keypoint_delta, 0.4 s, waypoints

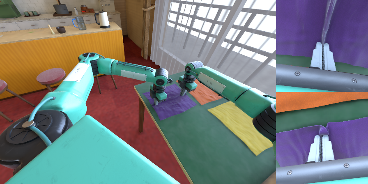R 315 520 487, 0 100 0, 40 0 -92, 4. L 117 519 404, 1 100 -1, 40 -1 -92, 2. Base. Camera 533, 0 72 70, 100 0 0

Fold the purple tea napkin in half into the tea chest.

R500487500501500496498500504 L501487499495499506499499498 B500500500
